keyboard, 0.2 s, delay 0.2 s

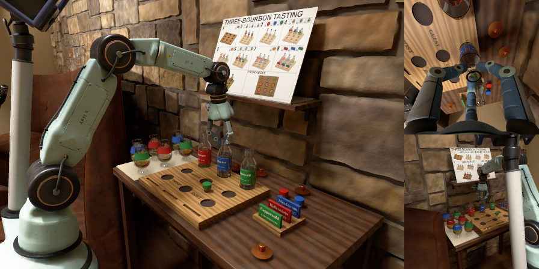R 77 324 980, 13 99 4, 99 -12 -6, 23, tips 0 -16 146, 18 10 145, -20 11 146. Base. Camera 486, 0 29 96, 100 1 0

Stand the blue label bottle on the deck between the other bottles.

> f4 x15
